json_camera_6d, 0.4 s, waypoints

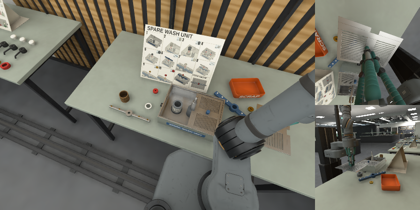R 502 89 658, 1 49 87, 63 67 -39, 17. Base. Camera 1579, 0 -49 -87
{"arm": {"position": [0.502, 0.089, 0.658], "rotation": [0.776, -0.555, 0.300, 0.630, 0.672, -0.389], "gripper": 0.017}, "base": [0.000, 0.000, 0.000]}

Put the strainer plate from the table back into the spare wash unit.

{"arm": {"position": [0.369, 0.021, 0.641], "rotation": [0.776, -0.551, 0.307, 0.631, 0.673, -0.387], "gripper": 0.000}, "base": [0.000, 0.000, 0.000]}
